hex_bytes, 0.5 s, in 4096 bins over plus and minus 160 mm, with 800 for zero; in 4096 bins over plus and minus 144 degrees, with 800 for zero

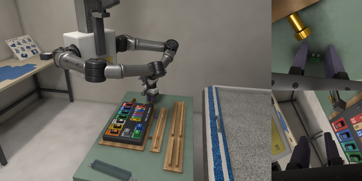R 35 485 1125, -42 63 66, 48 77 -43, 30. L 94 700 1268, 0 100 0, -68 0 73, 33. Base. Camera 705, -1 44 90, 100 2 0

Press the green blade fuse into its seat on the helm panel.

800800800800800800AF48007FE82C800800800FFF800800800
